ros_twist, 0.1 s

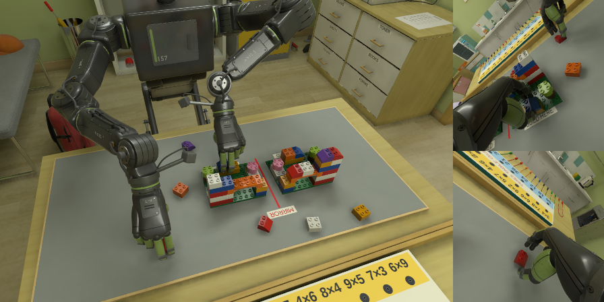R 702 -156 50, -1 -1 -100, 100 -4 -1, 48, tips 15 15 124, 24 78 126, 7 78 125, -10 40 66, -22 39 59. L 518 46 53, 6 -2 -100, -100 3 -6, 26, tips 15 -29 124, 24 -69 125, 7 -69 125, -10 -43 56, -22 -42 51. Base. Camera 1051 -123 673, -66 22 -71, 31 95 1

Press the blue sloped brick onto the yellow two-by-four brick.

right_twist: {linear: {x: -0.008, y: -0.008, z: -0.063}, angular: {x: 0.00, y: 0.00, z: 0.00}}
right_gripper: {position: 0.040}
right_thumb: {thumb_x: 0.000, thumb_y: -0.030, thumb_z: 0.002}
right_index: {index_x: 0.000, index_y: -0.001, index_z: 0.010}
right_middle: {middle_x: 0.000, middle_y: -0.001, middle_z: 0.010}
right_ring: {ring_x: 0.000, ring_y: 0.000, ring_z: 0.000}
right_little: {little_x: 0.000, little_y: 0.000, little_z: 0.000}
left_twist: {linear: {x: 0.001, y: -0.001, z: 0.020}, angular: {x: 0.00, y: 0.00, z: 0.00}}
left_gripper: {position: 0.029}
left_thumb: {thumb_x: 0.000, thumb_y: 0.023, thumb_z: 0.001}
left_index: {index_x: -0.001, index_y: -0.021, index_z: 0.000}
left_middle: {middle_x: -0.002, middle_y: -0.011, middle_z: 0.001}
left_ring: {ring_x: 0.000, ring_y: 0.000, ring_z: 0.000}
left_little: {little_x: 0.000, little_y: 0.000, little_z: 0.000}
cmd_vel: {linear: {x: 0.000, y: 0.000}, angular: {z: 0.00}}
